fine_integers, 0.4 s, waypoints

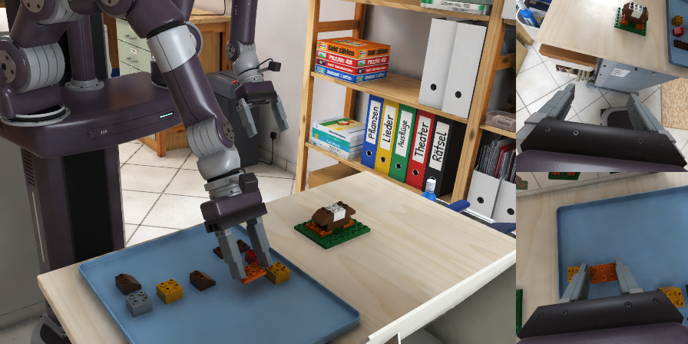R 573 -118 53, 51 -10 -85, -18 -98 1, 47. L 261 312 108, 60 -18 -78, -22 -97 6, 94. Base. Camera 1020 -665 537, -57 71 -41, 77 64 4
57337,-11775,5309,29611,-2602,8369,4660,26098,31171,10815,28357,-2790,9822,9400,0,0,0

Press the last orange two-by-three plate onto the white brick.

57217,-7063,8284,30431,1744,8557,3661,26035,31125,10773,28359,-2795,9829,9400,0,15,13
